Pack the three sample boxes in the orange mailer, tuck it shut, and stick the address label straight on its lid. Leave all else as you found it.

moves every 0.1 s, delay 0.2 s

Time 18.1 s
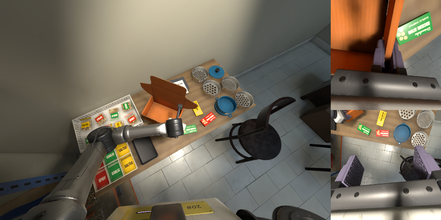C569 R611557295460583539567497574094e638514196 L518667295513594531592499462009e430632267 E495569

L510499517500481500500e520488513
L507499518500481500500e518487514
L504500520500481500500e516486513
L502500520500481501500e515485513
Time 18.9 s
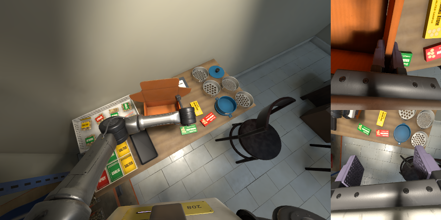C569 R611557295460583539567497574094e638514196 L523667310495594534599500517009e445623277 E495569

L501500521500481501500e517484510
L501501519500482500500e516485508
L501502516500484500500e515490504
L500506511500489501500
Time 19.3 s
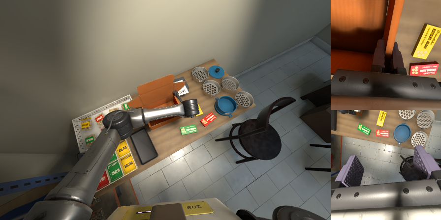C569 R611557295460583539567497574094e638514196 L523667319486594530590500543009e451616281 E495569

L500511506500494501500
L500514503
L500514501
L500513500
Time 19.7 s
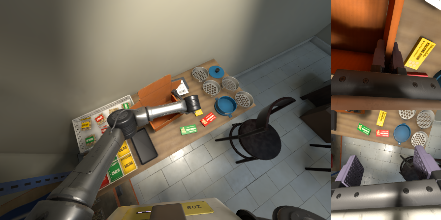C569 R611557295460583539567497574094e638514196 L524670323481594528583500556009e456615281 E495569

L500514499
L500514500
L500514500
L500513500
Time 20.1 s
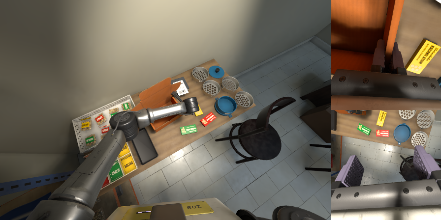C569 R611557295460583539567497574094e638514196 L524676323481594528583500555009e458617280 E495569

L500514500
L500514500
L500513500500500500519
L500508500
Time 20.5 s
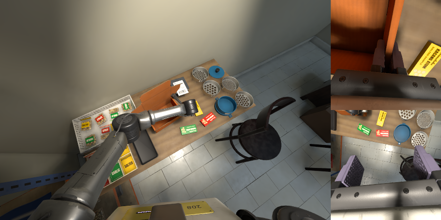C569 R611557295460583539567497574094e638514196 L524682323481594528583500555009e459619278 E495569

hold
hold
hold
hold
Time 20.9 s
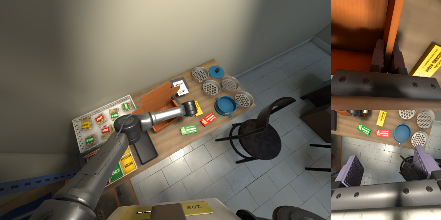C569 R611557295460583539567497574094e638514196 L524685323481594528583500555016e461620277 E495569

L500497500500500500511
L500484500
L500469500500500500529
L500456501
